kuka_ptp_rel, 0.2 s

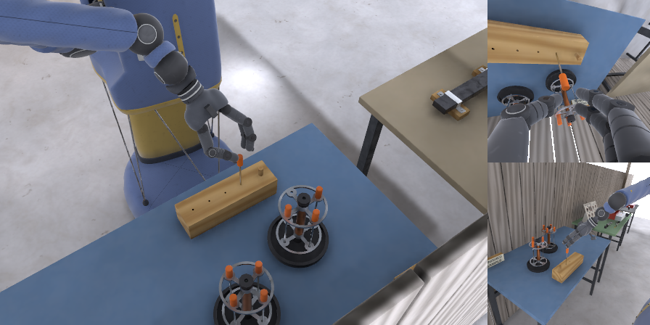R joints 141 30 -114 129 -44 1 90, 654 61 232, 47 43 -77, -34 90 29, 22, tips 0 -23 177, 15 22 178, -15 22 178. Torso joints 497. Base. Camera 1383 -193 1214, -56 20 -80, 36 93 -1

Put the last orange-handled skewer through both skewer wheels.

PTP_REL {A1 -1.18, A2 -0.06, A3 -0.33, A4 0.57, A5 0.13, A6 -1.62, A7 -0.20}
GRIP(22.4)
